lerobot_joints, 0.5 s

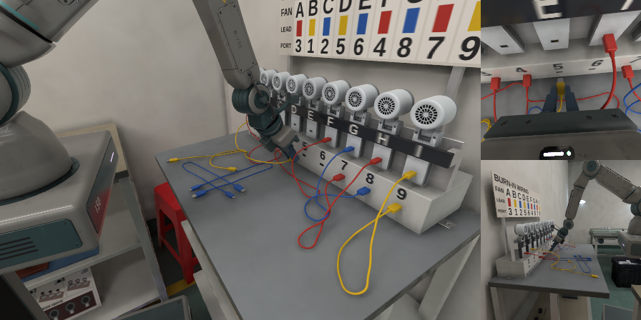R joints -10 48 -3 114 -10 -17 10, 630 77 851, 55 9 -83, 16 -99 0, 15. Torso joints 582. Camera 310 -468 1173, 26 85 -46, 94 -32 -7
{"j1.pos": -10.1, "j2.pos": 48.1, "j3.pos": -3.5, "j4.pos": 114.3, "j5.pos": -10.4, "j6.pos": -16.8, "j7.pos": 10.2, "grip.pos": 13, "t1.pos": 581.9}

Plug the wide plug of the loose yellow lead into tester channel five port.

{"j1.pos": -10.0, "j2.pos": 48.3, "j3.pos": -3.4, "j4.pos": 113.5, "j5.pos": -10.5, "j6.pos": -16.1, "j7.pos": 10.3, "grip.pos": 0, "t1.pos": 581.9}
